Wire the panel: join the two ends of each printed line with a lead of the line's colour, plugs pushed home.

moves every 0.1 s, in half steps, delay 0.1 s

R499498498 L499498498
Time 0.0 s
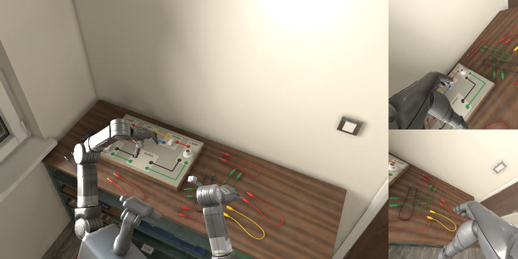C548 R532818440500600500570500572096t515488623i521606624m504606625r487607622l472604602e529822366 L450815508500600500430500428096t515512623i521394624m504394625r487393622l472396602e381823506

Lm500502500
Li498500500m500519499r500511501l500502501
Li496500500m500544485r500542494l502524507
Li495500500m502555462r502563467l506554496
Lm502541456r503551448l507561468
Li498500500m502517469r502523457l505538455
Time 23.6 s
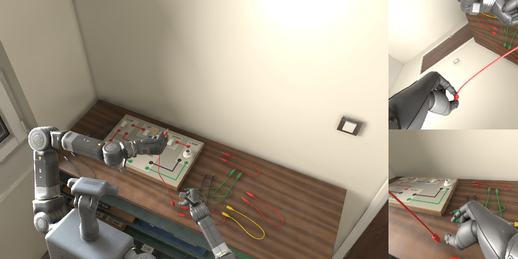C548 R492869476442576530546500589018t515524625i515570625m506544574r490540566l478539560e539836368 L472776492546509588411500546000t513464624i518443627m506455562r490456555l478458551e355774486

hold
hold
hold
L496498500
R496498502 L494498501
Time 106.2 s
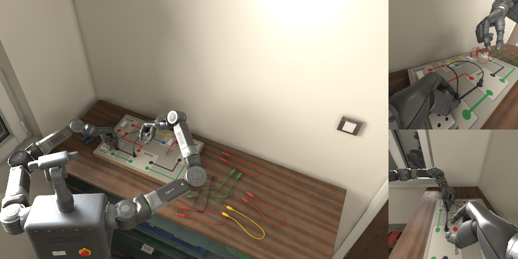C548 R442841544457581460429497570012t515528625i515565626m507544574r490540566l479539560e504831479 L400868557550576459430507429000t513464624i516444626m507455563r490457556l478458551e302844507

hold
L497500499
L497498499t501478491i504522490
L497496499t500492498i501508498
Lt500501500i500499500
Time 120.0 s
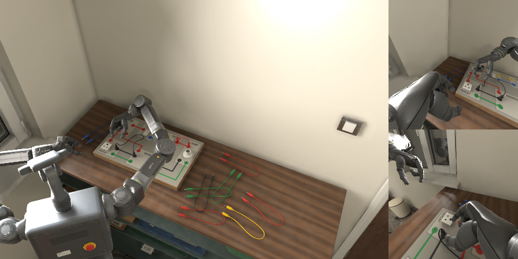C548 R404852567482577439404499526022t515521624i515573625m507544574r490540566l478539560e464832524 L365837525561576520531500405023t515479625i515427626m507456574r490460566l478461560e267804468

hold
hold
hold
hold
R480482501506502499500t500505500i500495500 L475476508500494500500t500496499i500505499
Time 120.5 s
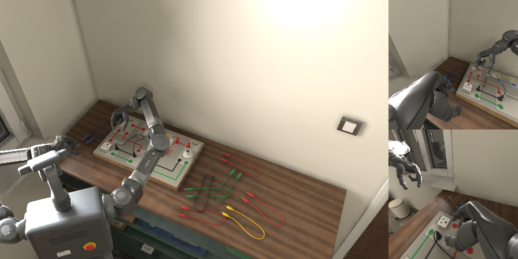C548 R405848570483577439403499526022t515521624i515573625m507544574r490540566l478539560e461831525 L365837525561576520531500405023t515479625i515427626m507456574r490460566l478461560e267804468

R462470504514506497500 L447454520500486500500t501491498i501509498m500500499r500500498l501500498
R448466504524508495500t500505500i500495500 L416446533500474500500t500497499i500504499m499500500r500501500l501500500e476484461
R447478502532512493500t500504500i500496500 L401460539500468500500t500494499i500506499m500500499r500500499l500500499e473490460
R450486503538514490500t501505499i501493498l501500499e518480491 L391472546500464500500t499503501i499497501m500500501r500500501l500500501e475496463
R453492504538514490500t500500501i500499500l501500500e516482492 L389478547500464500500t500503501
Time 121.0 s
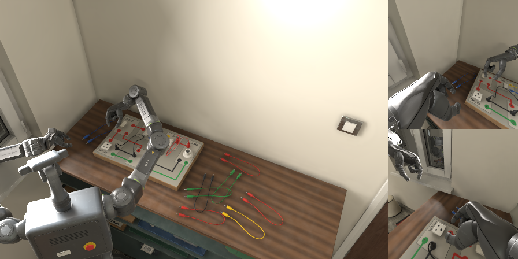C548 R396844572483587453405498532013t515527624i515566626m507544574r490540566l478539560e463827524 L349829532557576530546500411012t515472623i516435624m506456573r490460565l479461559e262801460

R451494505538514490500t500503499i500495499e513480491 L389484547500464500500
R450500503537514488500t501511497i501488497m500500497r500500498l500501498 L391490546501464502500
R450500503538514487500t499500500i500502500m500500501r500500501l500501500 L399492544501466502500i500499500
R450502503536514487500t499496501i499506501r500500501l500500501 L407494538501470502500
R450502503536514487500 L419496534500480500500
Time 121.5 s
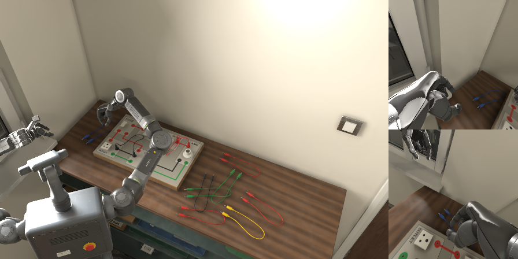C548 R385844575489598483409497541004t515532623i516560624m507544573r490540566l479540559e464823523 L324826544546577544569500428018t515476624i515430625m507456574r490460566l479461560e258803455

R450506503536514487500t500497501 L431496528500490500500
R452508502538514486500 L457496517500496500500
R452512502537514484500
R452514502534514483500
R454516503534514483500
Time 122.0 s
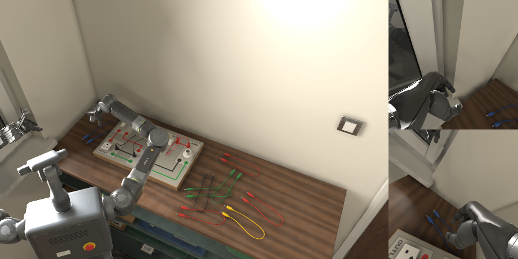C548 R373847577501599513414495551012t515527625i515565625m507544575r490540566l479539560e460819524 L312826549543577547574500433018t515476624i515430625m507456574r490460566l479461560e256805454

R454518503534514483500
R454522503534514483500e452478511
R454526503535516480500e444482513
R459528503534516478500e437486514 Le502492499
R461532502532516479500
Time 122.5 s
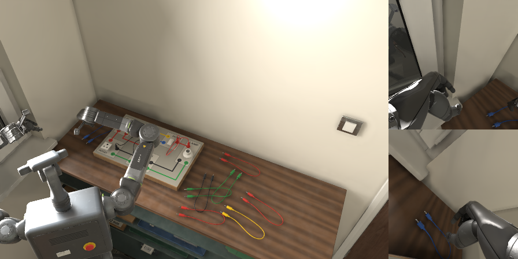C548 R363852580519591537420493559012t515527625i515565625m507544575r490540566l479539560e448815527 L312826549543577547574500433018t515476624i515430625m507456574r490460566l479461560e256805454

R463532503532514479500
R467538501531514478500
R470542502531516478500
R474546502531516478500
R478548500528514479500
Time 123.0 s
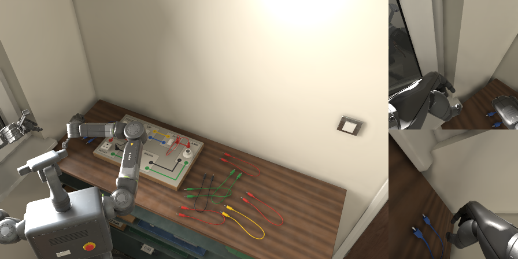C548 R355861581540574554426491567012t515527625i515565625m507544575r490540566l479539560e430816530 L312826549543577547574500433018t515476624i515430625m507456574r490460566l479461560e256804454

R484554499519510484500e443522502
R491556500508504494500
R497540499
R502518499
hold
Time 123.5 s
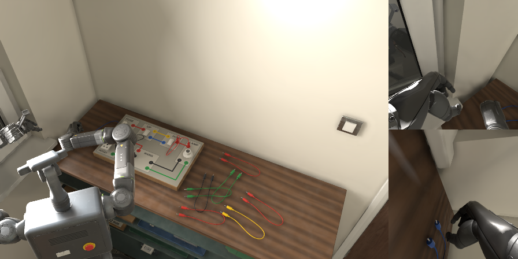C548 R353872582549564559429490570012t515527625i515565625m507544575r490540566l479539560e423821531 L312826549543577547574500433018t515476624i515430625m507456574r490460566l479461560e256804454

hold
hold
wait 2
R504498500 L505498502
hold
hold
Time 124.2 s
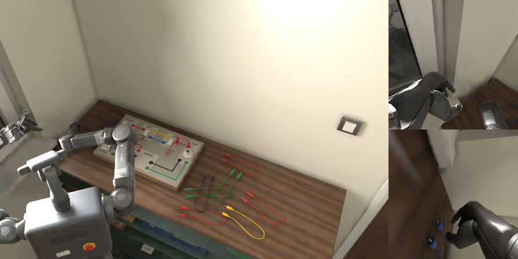C548 R353872582549564559429490570012t515527625i515565625m507544575r490540566l479539560e423821531 L313826550543577547574500433018t515476624i515430625m507456574r490460566l479461560e256804454

hold
hold
R503516501500498500500
R506532504
R506540504500498500500
R505532502
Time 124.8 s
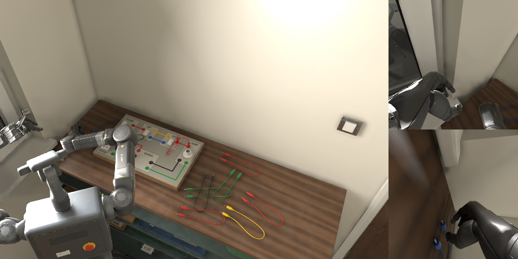C548 R353877583548564560428490569012t515527625i515565625m507544575r490540566l479539560e423824531 L313826550543577547574500433018t515476624i515430625m507456574r490460566l479461560e256804454

R502522499
R501516497
hold
Rt503500500 L502500499
R503504501t505500500
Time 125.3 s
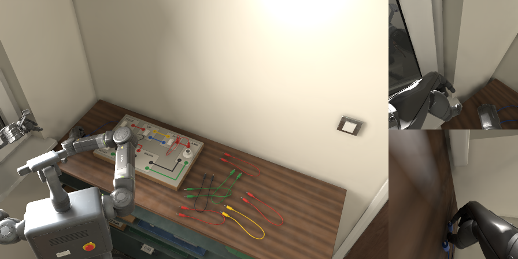C548 R353880583548564560428490569012t511528624i515565625m507544575r490540566l479539560e423826531 L313826550543577548574500433018t515476624i515430625m507456574r490460566l479461560e256804454

Rt506500500
Rt507501500
hold
Rt508501500
R504502500t505505500i500497500
Rt504505501
Ri500496500
R502502499t503505500i500496500
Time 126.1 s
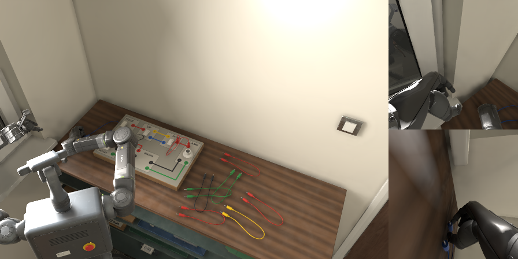C548 R353880583549564560428490569009t511530624i515563625m507544575r490540566l479539560e423826531 L313826550543577547574500433018t515476624i515430625m507456574r490460566l479461560e256804454

Rt504507500
Rt504507500i501496501
Rt504507500i501496501
Rt504503500i501495500
Rt504512496i502490496m500500498r500500499l500500499
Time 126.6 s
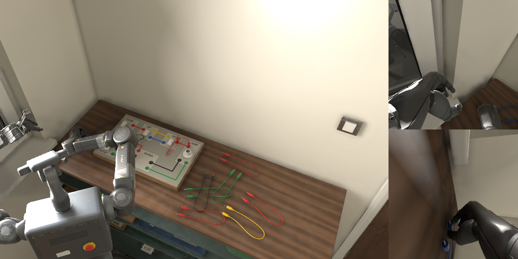C548 R353880583548564560428490569002t512534625i516559627m507544575r490540566l479539560e423826531 L313826550543577547574500433018t515476624i515430625m507456574r490460566l479461560e256804454

Rt505522492i503480491m500500497r500500497l501500497
Rt506530486i505472485m500500497
Rt506528487m500500497r500500497l501501497
R503490496t506528488i506472486m500500497r500500497l501500497
R503472496500498500500m500500497e504480498
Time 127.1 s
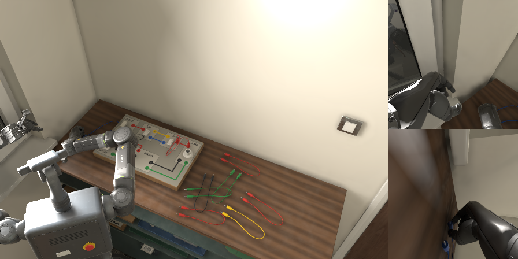C548 R353880583548564560428489569000t511538624i516558626m507544571r490540563l479540556e423826531 L313826550543577547574500433018t515476624i515430625m507456574r490460566l479461560e256804454

R502446495502494499500m500500497r500500497l500500498e512464496
R501420493503486496500t507520493i504479491m500500497l500500498e520452495
R499406485502478495500t507513496i503486495m500500497r500501497l500500498e532448493
R497396481503474492500m500500497r500501497l500501498e538444490
R498394479503472492500i502486495m500500497e536442487
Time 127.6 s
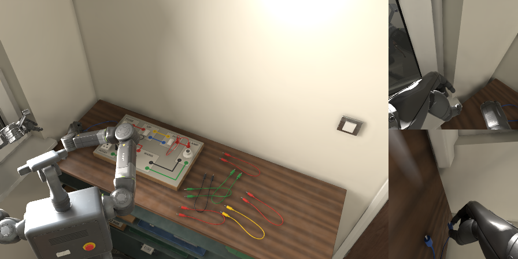C548 R353865581543562566421491561000t511536624i517558626m507544566r490540559l479539553e429815530 L313826550543577548574500433018t515476624i515430625m507456574r490460566l479461560e256804454

R496392475504472494500m500500497r500501498l500501499e537442484
R495392471504472494500e538446483
R495396469505472493500e535450480
R493394468505470493500t503514496m500501499r499501499l500501499e529450478
R495396467505470493500e531454478
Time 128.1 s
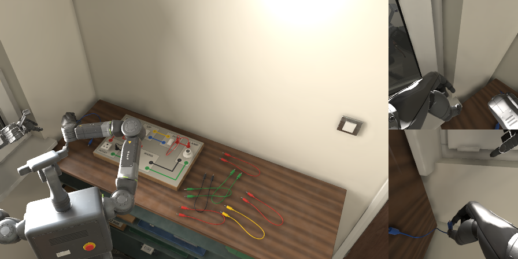C548 R351840576530557576409494541000t513536624i516558626m507544563r490541557l478541552e437802525 L313826550543577547574500433018t515476624i515430625m507456574r490460566l479461560e256804454

R494396465506472495500e527458478
R495398467506472495500e529462477
R493394468506470495500e526462476 L511508495500494500500
R495394469506470495500e524466477 L529528487500486500500
R495394469507470496500e521470479 L548554480500476500500
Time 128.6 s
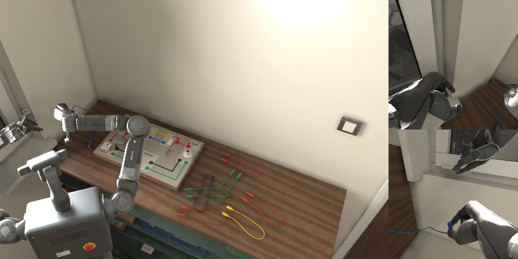C548 R348815568513552585401498517001t513536625i516558626m507545562r490542556l478542551e444792519 L313827549542577548576500434018t515476624i515430625m507456574r490460566l479461560e257804455

R497394472507472496500e517474480 L563574478500470500500
R498396479507474496500e509476482 L568584479501464502500
R498400483505480497500e500474482 L570586483501462502500
R497408486504488498500t503517494i503483493r500501500 L568590488500462500500
R498416487t502514495i502486495 L565588496500462500500
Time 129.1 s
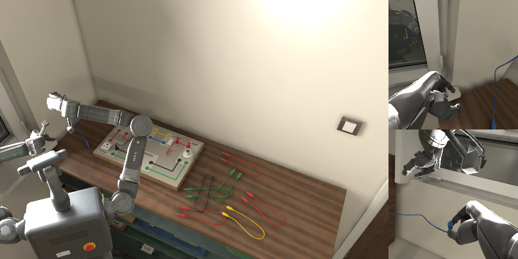C548 R346791563497547588400500497001t513536625i516558626m507545562r490542556l478542551e446786515 L327845545528577558590501457018t515476624i515430625m507456574r490460566l479461560e270804472

R498428492 L557586503500466500500
R499440494 L550580511500472500500e582538571
L538568519500480500500e564534551
R500502496 L527558527e545534536
R501524497 L516542523e524528521
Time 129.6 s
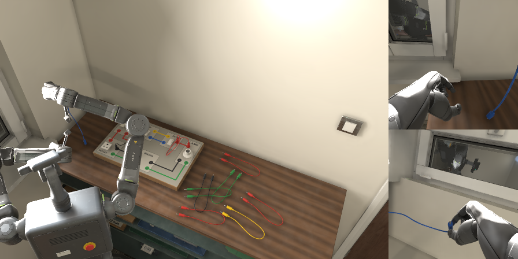C548 R346778562496547588400501495001t512536624i516558626m507545562r490543556l478542551e443782513 L339864548513577563598501479018t515476624i515430625m507456574r490460566l479461560e288813487

hold
L502502504
hold
L498498496
hold
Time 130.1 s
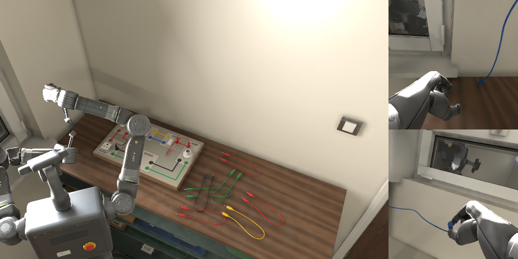C548 R346781562496547588400500496001t512536624i516558626m507545562r490543556l478542551e443783513 L340869551513577563598501479018t515476624i515430625m507456574r490460566l479461560e289815488

hold
R497500499
R496500497 L496498497
hold
hold
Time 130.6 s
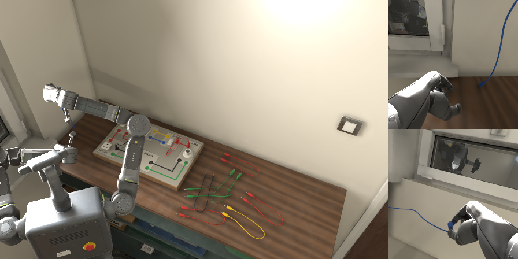C548 R346781562496547588400500496001t512536624i516558626m507545562r490543556l478542551e443783513 L340869550513577563598500479018t515476624i515430625m507456574r490460566l479461560e289815488

hold
hold
hold
L491504522501508511500t500503500i500497500
L483508547501518520500e495524503
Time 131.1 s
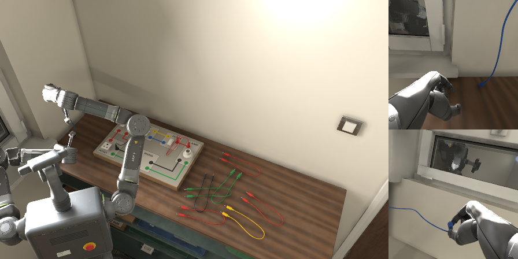C548 R346781562496547588400500496001t512536624i516558626m507545562r490543556l478542551e443783513 L340869551513577563598501479018t515476624i515430625m507456574r490460566l479461560e289815488

L479514564503524528500e492546506
L480514566504524530500e489556505
L486514570506524530500e500552509
L491510572507522528500
L500510567506518521500
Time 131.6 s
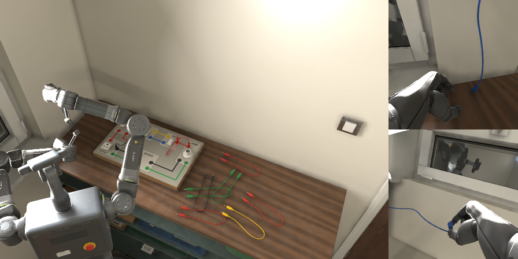C548 R346781562496547588400500496001t512536624i516558626m507545562r490543556l478542551e443784513 L336872566507578563590523462022t515479624i515427625m507456574r490460566l479461560e289825490

L506506562504512513500
L512504550504506507500
L513502538
L508500521
hold
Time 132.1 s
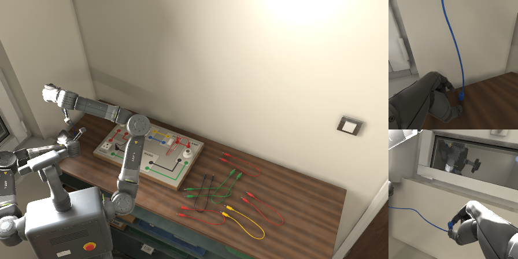C548 R346781562496547588400500496001t512536624i516558626m507545562r490543556l478542551e443784513 L337875579505577564584531456022t515479624i515427625m507456574r490460566l479461560e295828493

L500496500
hold
hold
L503500505t500499500i500501500e510496502
L504500513t501493499i501507499m500500499r500500499l500500499
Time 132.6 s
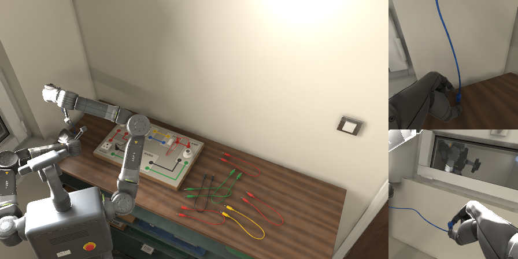C548 R346781562496547588400500496001t512536624i516558626m507545562r490543556l478542551e443783513 L338875580505576564584531456022t515479624i515427625m507456574r490460566l479461560e295827493

L504498513t500498500i500502500m499500500r500499500l501500500
Lt500496500i500504500r500500501l501500500
Li499503501r500500501l500500501
R498496496 Lt500497500i500504500
Lt500497501i500506500
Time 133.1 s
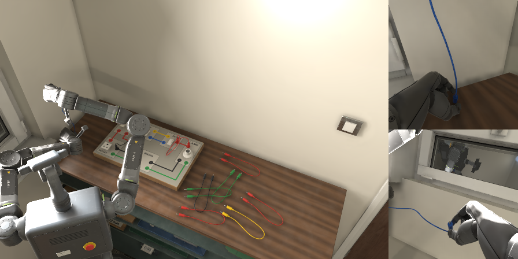C548 R346781562496547588400500496001t512536624i516558626m507545562r490543556l478542551e443783513 L338875582505576564584531456014t515474624i515433626m506456574r490460567l479461560e297827493

Lt499497500i500507499
Lt499496500i500506500l500500499
Lt500495500i501505500
Li500505500
Lt500496500i500505500m501500500
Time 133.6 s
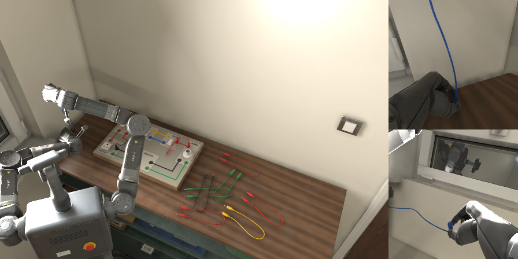C548 R346781562496547588400500496001t512536624i516558626m507545562r490543556l478542551e443783513 L338875582505576564584531456004t515468625i516442626m506456574r490460567l478461559e297827493

Lt500499500
Rt503513496i503485494 Lt501488496i502511496m500500498r500500498l501500499
Lt502478491i504521490m500500497r500500497l501500497
Lt503471487i505526486m500500497r500500497
Lt503473489m500500497r500500497l501500497
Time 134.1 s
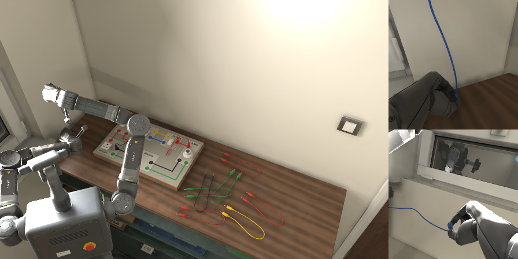C548 R346781562496547588400500496001t511535624i517557625m507545562r490543556l478542551e443783513 L338875582505576564584531456000t515465624i517444625m506456572r490460564l479461557e297827493

Lt504473489i504526487m500500497r500500497
Lt503481493i502520491m500500497r500500497l500500498
Lt502488497i501512496m500500497r500500497l500500498
Lt503488496m500500497r500500497l500500498
Lt506489497i496512495m500500497l500499498
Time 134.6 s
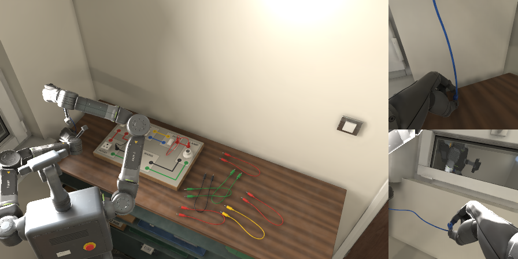C548 R346781562496547588400500496001t511535624i517557625m507545562r490543556l478542551e443783513 L338875582505576564584531456000t512465624i518443626m506456567r490460559l479461554e297827493

Lm500500497r500499498l500499498
L501496497
Lt502487496i501512495m500499498r500499498l500499499
hold
Rt504514496i501487495
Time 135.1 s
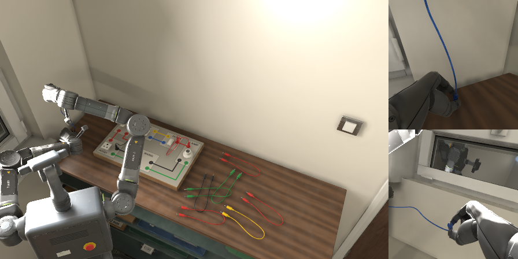C548 R346781562496547588400500496001t511535624i517557625m507545562r490543556l478542551e443783513 L339875582505576564584531456002t517466624i516444625m506455563r490459557l478459551e297827493

Li502512496m500500499r499499499l500499499
hold
hold
R518524500496500502500 L502490477t500487496r500498500
R537552502495500503500 L504482453
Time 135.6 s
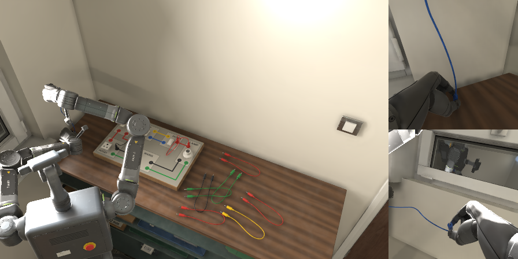C548 R346782562496547588400500495001t511535624i516557625m507545562r490543556l478542551e444784513 L339874581505576564584531456002t517466624i516444626m506455563r490458556l478458551e297827493

R552580505493500504500e564542512 L505470426e466476486
R551592504493500504500e565546510 L507464411t500486495i502514494e464470482
R545600504491502504500e559550511 L507458398t501483494i503517493e463464480
R537606502491502504500e551554512 L505456394497502499500t501480493i503519492e465468479
R526610503490502503500e540554513 L503456403494508501500t502477491i504521490e463466476
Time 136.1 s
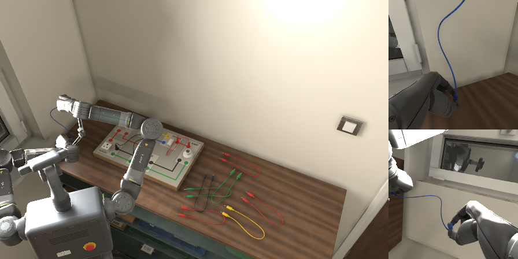C548 R358804563495552585400496496001t511535624i516557625m507545562r490543556l478542551e459795516 L340866561506576565584531456001t516466624i516444625m506455563r490457556l478458551e289820489

R515612504490502503500e528554515 L501460417487516502500t502475490i505524489e461464471
R504610503490500503500t505515495e513552518 L498464434482524504500t502472488i505526487
R496612502491500504500e510556520 L499468445478530505500
R489612501491500504500e499552521 L498470452479532506500
R482612500491502504500 L499468453479534508500t502480493i503520492r500500499
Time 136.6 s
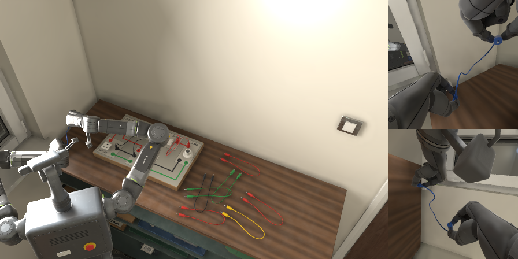C548 R359832564494558581400493497001t512535624i516557625m507545562r490543556l478542551e463808520 L341859545514584552573527437000t515465624i517444625m506455563r490457556l478458551e278812481

R476610501491502504500 L499466453479534511500t502488496i501512495
R472608498493500504500 L499468453479534511500
R470608499493500504500 L498466456479534513500t504488497i500513495
R470606497495500503500e469560522 L497466459482534513500
R470598497496500502500 L497464459482534513500
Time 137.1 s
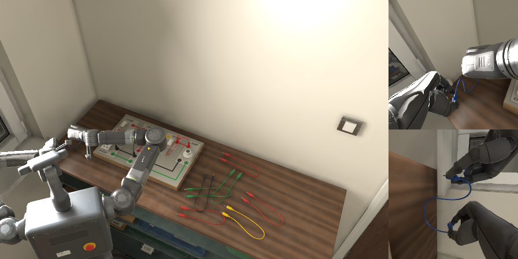C548 R353858565493563577401490499001t512535624i516557625m507545562r490543556l478542551e458822526 L340851534517593533550521416002t515466624i516444625m506455562r490457556l478458550e270806472

R474590497 L497464459483534515500
R481576498 L498462461484534517500e482472464
R487566497 L500460464487534518500
R494550496 L499458467487534518500
R496538497i502488496 L495456469487534518500
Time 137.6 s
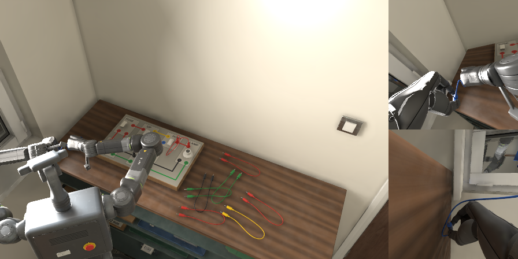C548 R348877565492564576401489499001t512535624i516557625m507545562r490543556l478542551e453834528 L339843525510598517522514403002t516466625i516444626m506455562r490457556l478458550e265800464

R500520500t504510497i501493497m500500502r500499502l500499501 L494454474489534519500
R500504500t504500499i500502499m499499507r500499504l501498505 L492452479492534520500t500488496i502513495
R502482499t503493500i499507500m499499510r500497507l500499505 L492452484493534521500
R502462499t503492500i499508500r500498507l501499507e500470500 L491450491493534521500
R500438500t501493501i499507501m500500505r500499505e502454499 L490450498495536521500
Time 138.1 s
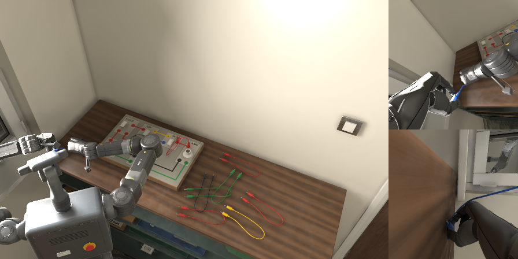C548 R348876565492564576401489499008t515530624i515564625m506544571r490540563l478540556e453834528 L337832520497600508492508401001t516466624i516444625m506455562r490457556l478458550e264796459

R499424498t501497500i500503500l501499503e501448497 L489452505495536521500
R501418497m500500502r500500502e504448496 L487454511497536521500
R501424497t500501500i500499500r500500501e500454496 L488458517500534522500
R501448497e503468496 L487462522500534522500t501486495i502514495
L488466526501532520500
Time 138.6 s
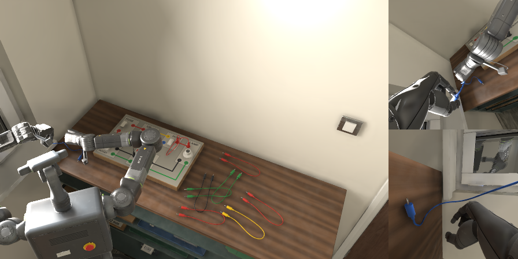C548 R348860565492564577401489499012t515528624i515566625m506544574r490540566l479539560e454823527 L334822523482598509464502407001t515466624i516444625m506455562r490457556l478458550e266794459

L491476518500522513500
Lt501485495i503516494
L499496498501502502500
Lt500488496i502513495
Lt501488496
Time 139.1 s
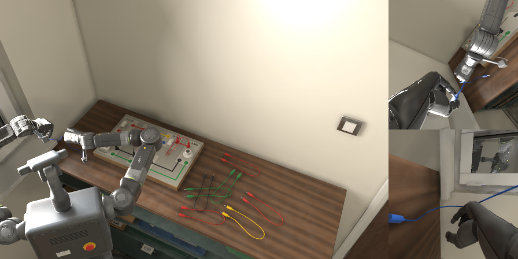C548 R348860565492564577401489499012t515528625i515566626m506544574r490540566l479539560e454822527 L332819526477597511454500411001t515465624i516444626m506455562r490457556l478458550e267794460

hold
L502496499
L504480504502502504500
R502496499498502501500t500497500i500502500 L508460512504506507500
R505486506487508500500t500496500i500504500 L514450520508514516500e530472510
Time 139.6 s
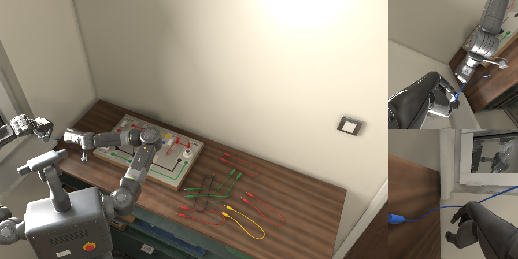C548 R348860565492564576401489499012t515528625i515566626m506544574r490540566l479539560e454822527 L333816527476596513453500412001t514466624i516444625m506455562r490457556l478458550e268792461

R511474513473514500500t500496500 L518452527513522522500
R516470519466518499500 L519458533518528527500
R519478520462520499500 L519462538520528526500t503485495i503515494
R521484523462522501500 L521464541520528526500t503482494i504518492
R524486526463522503500 L521468541522528525500t503480493i504521491
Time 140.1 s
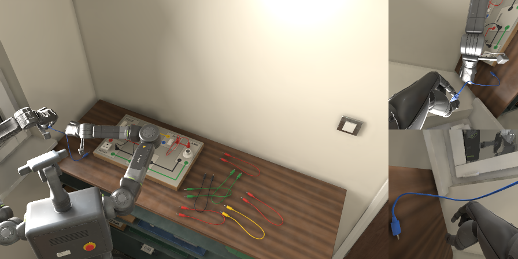C548 R352856568502582557402491516018t515524625i515570626m506544575r490540566l479539560e452816527 L337806536462587531436500423001t515465624i519444625m506455562r490457556l478458550e276787465

R526490525462520505500 L521470541523528524500t503477491i502523489
R527490527463520507500 L519472542525528523500t505475489i501525487
R524494526464520509500 L521472541525528523500t506474489i505526487
R525494528464522509500 L519472542526528521500
R527498527464522509500 L519474542528528520500e504506509
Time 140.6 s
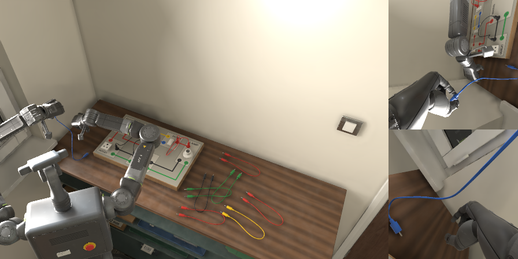C548 R358855574504595530407493535018t515524625i515570626m506544575r490540566l479539560e453817526 L341799548457571556420499440000t514464624i516444625m506455562r490457556l478458550e280787468

R527496527465522511500 L517474543529530517500
R526498525466522513500 L517476543529528517500
R526500525467522514500e503508501 L517474543530528514500
R527502527468522516500 L517476543530528514500t506477491i505523489
R529502526469522518500 L515474544531530513500t506481493i504520491
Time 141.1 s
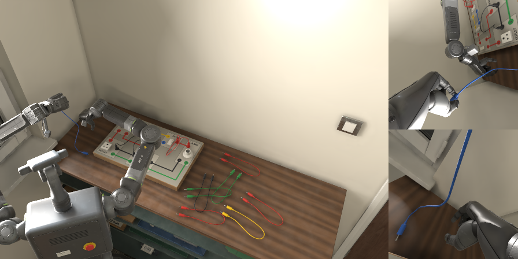C548 R365855580495600502415495553018t515524625i515570626m506544575r490540566l479539560e454819527 L346793560465549580409500460000t514464624i516444625m506455562r490457556l478458550e280791471

R529502526469522518500 L515474544533528512500t505483493i503518492
R528504524470522520500 L515474544534528510500t504486495i503515494
R528506524470522520500 L515474544533528508500t502488496i502512495
R527508522472522521500 L513472545532530506500i502511496
R527510522473522522500 L513468543532530506500
